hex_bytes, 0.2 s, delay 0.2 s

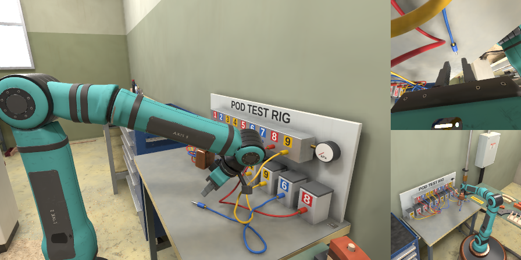R 32 400 645, -49 80 34, -56 0 -83, 27. Camera 479, -1 28 96, 100 2 0

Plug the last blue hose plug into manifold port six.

86D8008CC7FD7C4801C05
